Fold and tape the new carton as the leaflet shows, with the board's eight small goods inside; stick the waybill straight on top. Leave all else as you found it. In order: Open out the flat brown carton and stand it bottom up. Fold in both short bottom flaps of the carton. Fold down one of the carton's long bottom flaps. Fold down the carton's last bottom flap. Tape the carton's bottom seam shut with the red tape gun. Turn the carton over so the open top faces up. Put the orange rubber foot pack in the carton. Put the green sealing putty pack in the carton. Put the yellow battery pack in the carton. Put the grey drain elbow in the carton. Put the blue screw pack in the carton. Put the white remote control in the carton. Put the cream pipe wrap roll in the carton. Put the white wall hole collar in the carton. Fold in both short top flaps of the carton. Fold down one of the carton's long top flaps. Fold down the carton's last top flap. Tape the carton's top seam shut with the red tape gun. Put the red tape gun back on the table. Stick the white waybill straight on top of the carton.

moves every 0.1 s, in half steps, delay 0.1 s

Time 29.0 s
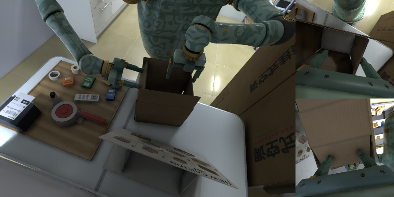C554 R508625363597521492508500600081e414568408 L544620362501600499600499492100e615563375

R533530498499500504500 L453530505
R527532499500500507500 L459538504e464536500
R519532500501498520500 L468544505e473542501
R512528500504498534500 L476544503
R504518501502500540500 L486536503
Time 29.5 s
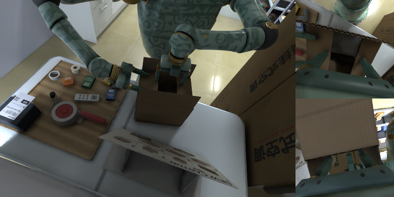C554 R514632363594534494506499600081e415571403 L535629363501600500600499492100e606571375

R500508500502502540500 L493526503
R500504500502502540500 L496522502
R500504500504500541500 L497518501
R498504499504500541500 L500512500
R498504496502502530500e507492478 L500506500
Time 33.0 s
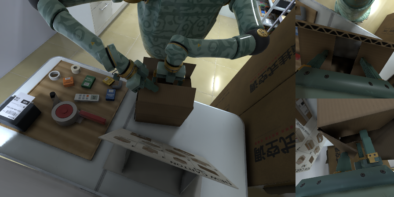C554 R521624350579561494507500600000e420567391 L534637363500600500600500492100e605576376

R501544524
R500538519
R500530512
R499518504
hold
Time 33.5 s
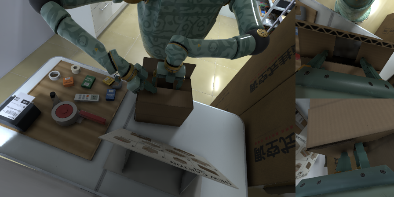C554 R522632354579561494507500600000e420569391 L534637363500600500600500492100e605576376

hold
hold
L501494498500502500500
R499508497 L503480499499504502497
R499508497501500503500 L503458499497510501500
R500508500 L504438501497516501496
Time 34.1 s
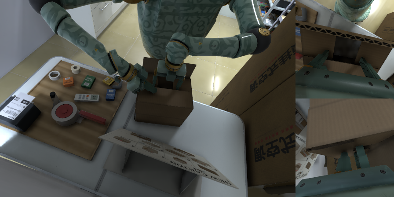C554 R522631354579561494507500600000e420569391 L534633363500600499599500489097e605573375

L503418502496522502500e511454495
L502406504496526502496e514448497
L497408512495530504500e506450499
L489422524493536503496e500458500
R500510500502500508500 L479444539492544504500e490476501
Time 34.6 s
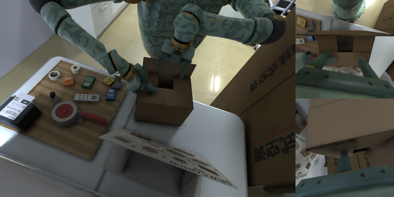C554 R522631354579561494507500600000e420569391 L534610366496600494593502464085e608561375

R500510500502500516500 L470462550492550504495e483490501
R500510500503498524500 L465480553492552504500e476506501
R500510500503498531500e521478464 L465496553491550506500e476520501
R500510500503500531500 L476520537492544504500e486540500
R501510498503502528500 L488538518493534503500
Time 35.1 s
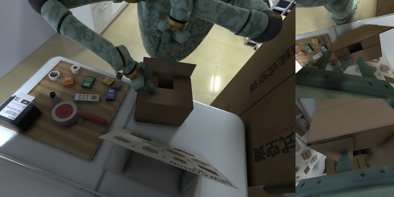C554 R522632354566575496506501600000e424565385 L526607379488599490569501427080e603564375

R500510500503502521500 L494540506496522502500
R498510499501500513500 L497528501498512503500
L500514500499506502500
L500506500
hold
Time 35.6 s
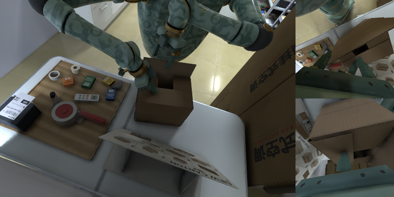C554 R522632354558581496506501600000e426564382 L525613379485598489559500420080e603571375

hold
L499504490
L498510477
L498512467498498503500
L496512462493496510500
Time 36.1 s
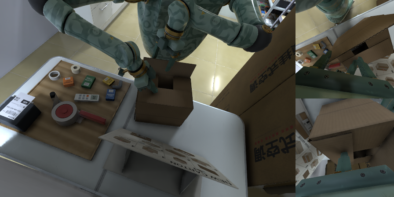C554 R522632354558581496506501600000e426564382 L525615375485598489560500420080e604573375

L497516457487494516500e523548508
L499522454484492521500
L500532452480490523500
L500538452480490523500
L500540457478490522500
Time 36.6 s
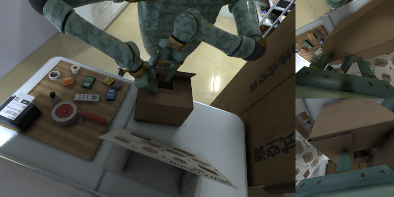C554 R522632353558581495506501600000e426564382 L525621365469592475564501424080e612588379

L500540464477488523500
L503544471478488519500
L502538482482490517500
L502534489487494508500
L502530494
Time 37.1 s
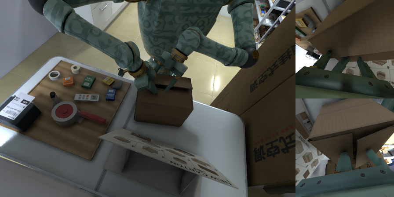C554 R522632354558581496506501600000e426564382 L525630359456580459570501428080e619603387

hold
L501510498
hold
hold
R492500502 L501510498
R482488502502500504510 L501512498
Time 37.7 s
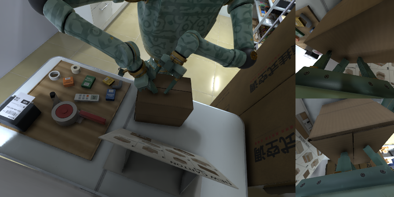C554 R522632354558581496506501600000e426564382 L525632359456579458570501429080e619604387

R461472501503500507506
R442464498503502514513
R423482493505504525500
R410504488506504535537
R400520484509504542500
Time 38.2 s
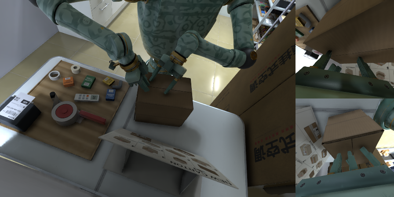C554 R508627353547588497508499600038e420561391 L525632359456579457570500429080e619604387

R392526482510506547520e500488500
R389528479510506550500e506488492
R389528479509506552508e506486487
R392534482508506553500e512492479
R395542481509506556500e519498467
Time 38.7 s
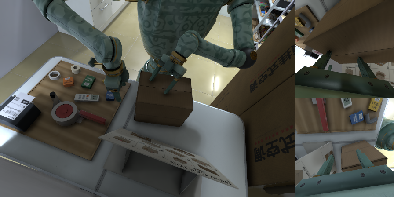C554 R480634348507600503514496599070e421559389 L525632359457579457570500429080e619604387

R401552480509508559500e528506454
R405556480511508560500e541514441
R408560480511508563500
R409558481510506562500
R418552482509506556500
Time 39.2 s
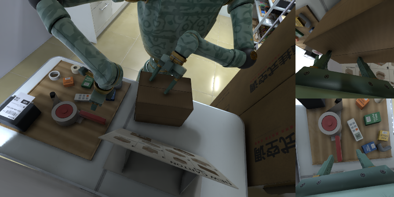C554 R455648343457589513523497597070e432562375 L525632359457579457570500429080e619604388

R432542484507504548500
R453530488504502534500
R471518493503502521500
R486508496501502510500
hold
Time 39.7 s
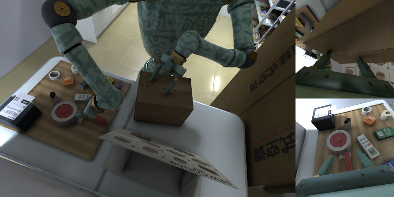C554 R441657340432571519527500596070e441567367 L525632359457579457570500429080e619604388

R500500500
hold
R500502500500500500497
R503512499
R504524501500502500494
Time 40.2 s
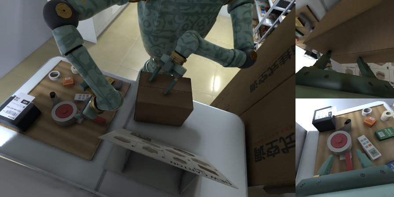C554 R441657340432571519527500596067e441568367 L525632359457579457570500429080e619604388

R507540500500504500500
R510554499500506500493
R510556499500506500500
R507550500500504500495
R504538501
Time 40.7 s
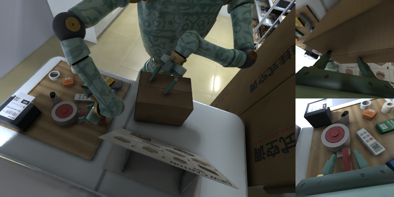C554 R443669341433571522531500595050e447578364 L525632359457579457570500429080e619604388

R502528501
R500514500
hold
R501500498
R501500498500500500460
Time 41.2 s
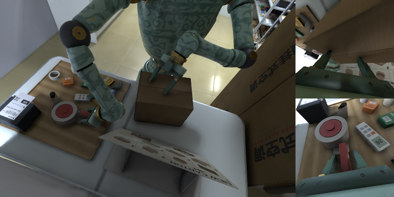C554 R444674341433571522531500595050e448580364 L525632359457579457570500429080e619604388

R501500498500500500460
R500500500500500500460
hold
hold
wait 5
R500486500
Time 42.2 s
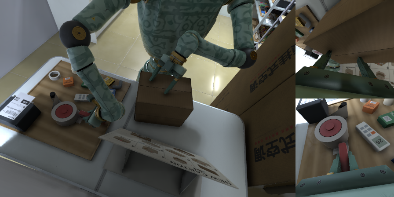C554 R444674341433571522531500595022e448580364 L525632359456579457570500429080e619604388

R500472500
R500448500
R503428502502498501500
R515412503511494495500e482436502
R527402506519488489500e482428505
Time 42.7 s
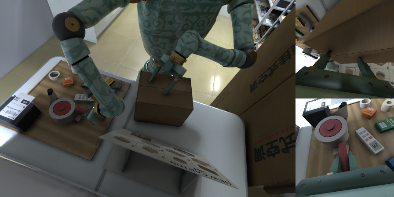C554 R444663341434572521529499596022e443570366 L525632359457579457570500429080e619604388

R544386510529480481500e481430511
R555376515536472474500e483432515
R559370515541468470500e487434516
R562368515543468471500e498436511
R562368515543468471500
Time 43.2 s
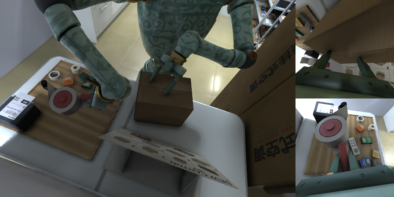C554 R456632344446578530504467594022e438552370 L525632359456579457570500429080e619604387

R565368514543468468500
R571374513539466466500
R578382509536466464500
R594402502529466459500
R613424496524468453500
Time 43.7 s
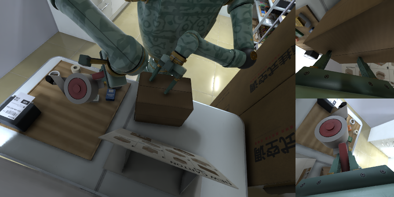C554 R475600347460581544463442573022e445536370 L525632359457579457570500429080e619604387

R626436490519468450500
R632440489518468447500
R635442488516468446500e566488469
R634442490516468446500
R634440490516468446500
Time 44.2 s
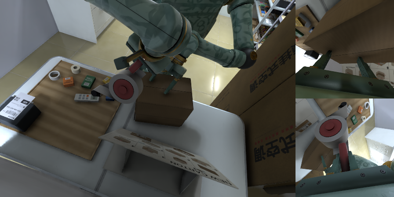C554 R508584346487585551420461546022e460533363 L525632359457579457570500429080e619604387

R634438490517468444500
R634438490517470444500
R633440492516470446500
R630452495515472452500
R631466498514478461500
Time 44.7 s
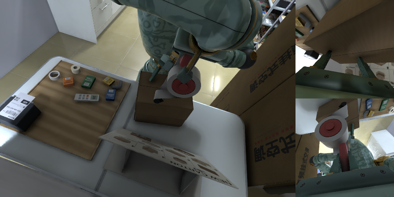C554 R542569344511576564401501516022e484534356 L525632359457579457570500429080e619604387

R627496500509486479500
R622526504505494496500
R607550516504498505500
R588562527503500507500
R562568536501500506500
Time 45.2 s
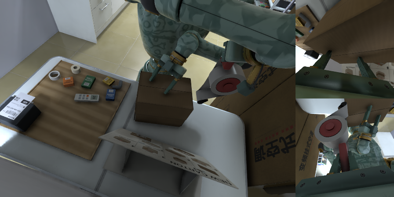C554 R572574346512570570401509507022e514542357 L525632359456579457570500429080e619604387

R542570545501500506500
R529568548
R524564544501502503500
R518548534
R513528523502500501500
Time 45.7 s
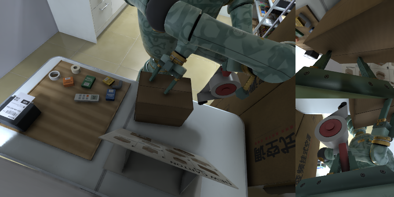C554 R581591357508571570400505508022e513552355 L525632359456579457570500429080e619604387

R505512511
hold
hold
hold
R490496501501500503500
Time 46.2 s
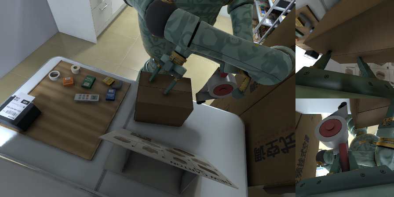C554 R582594359508571570400504507022e513553355 L525632359456579457570500429080e619604387

R479496503502500508500
R471496505
R472498503
R478498500501500503500
R487498501502500508500
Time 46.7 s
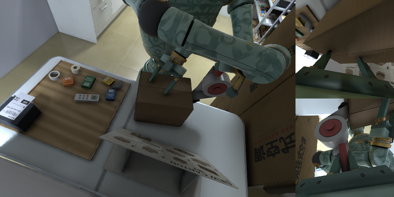C554 R576594360506571571400500508022e508552353 L525632359456579457570500429080e619604387

R492498502502500511500
R492496502503498514500
R492488502
R491480503
R491470503
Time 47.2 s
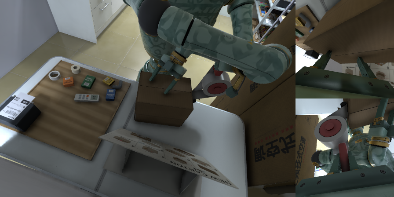C554 R576592360505570571400500507022e508551354 L525632359456579457570500428080e619604387

R491462503501500513500
R492458504
R491460503
R487464506500500507500
R486470503499500497500
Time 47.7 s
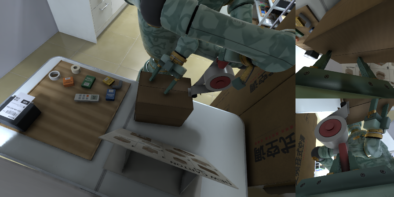C554 R574582360502570571400495507022e509545355 L525632359456579457570500428080e619604387

R484476502501500491500
R483484501500500493500
R487492501
R490496501
hold
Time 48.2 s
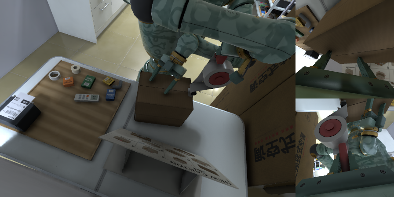C554 R571579361505571571400500507022e503544354 L525632359456579457570500428080e619604387

hold
hold
R500500500
R498504499
R498506499
R500504500
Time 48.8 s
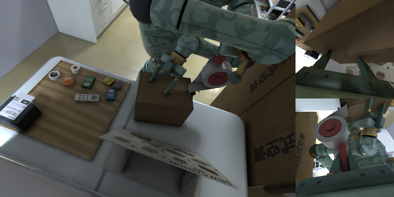C554 R570580360505571571400500507022e502544354 L525632359456579457570500428080e619604387

R500504500
R500504500
R501506498
R501506498
R500506500
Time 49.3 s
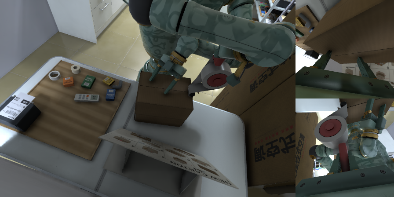C554 R570582360505571571400500507022e502545354 L525632359456579457570500428080e619604387

R500504500
R500504500
R500498500 L500500500500500500500
hold
hold
hold
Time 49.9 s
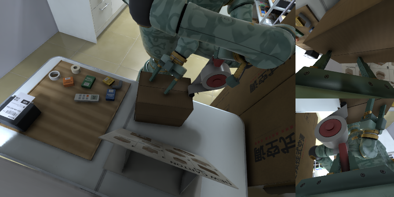C554 R570582360505571571400500507022e502545354 L525632359456579457570500428080e619604387

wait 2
R500500500499500497500 L499490502
R499502502501500496500 L499480504497504498484
L505478515483518496500
R502502501 L510482525468534493478
L514490533459544490500
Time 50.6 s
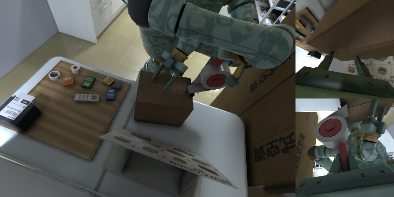C554 R570582360506570571400500507022e502546353 L526628361453575454560489421043e622603387

L513494535456548490500
L506498523471532493500e531480497
Le514462483
L501500503498502499480e504456479
L505498515483518496500e517468489
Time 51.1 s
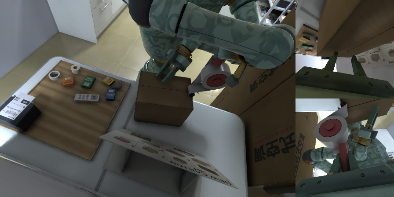C554 R570582360506570571400500507022e502546353 L527627366446568450540468414023e628597385

L510498528465536491500e531470497
L510498525469532492500e525460490
Le508454484
L499500502498504499484e496456481
L502500511489514498500e505464489
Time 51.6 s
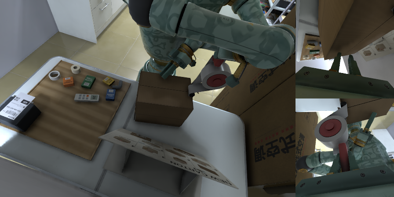C554 R570582360506570571400500507022e502546353 L529627370439561449521451415004e632587383

L508498527471532493495e521480502
L511506531467536492500e528502512
L507520522476526493500e520516513
L502528511488512497500e509520511
L501526503e503518507
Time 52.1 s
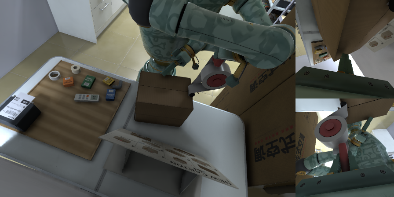C554 R570582360505570571400500507022e502546353 L530630376431555452500434425000e636587384

L499520502e502514504
L499516502503500499500
hold
hold
R498502499
R494502498
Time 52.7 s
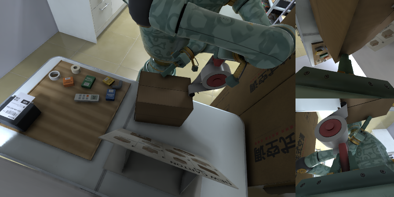C554 R570582361505570571400500507022e502546353 L530631376431553451501433426000e637588385

R486502500 L498510499
R473502501499500497500
R445502504498500492500
R415500506498500484500
R382500508497500479500
